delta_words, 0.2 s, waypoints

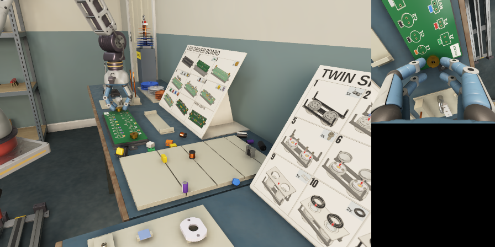R -271 301 958, 1 100 0, -100 1 -5, 28, tips 18 -22 147, 18 22 147, -18 22 146, -18 -22 146. Base. Camera 339, 0 37 93, 100 0 0

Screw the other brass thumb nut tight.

R left 8 near 3 ccw 28 open 1t500500500i500501500m500500500r500500500 B500500500
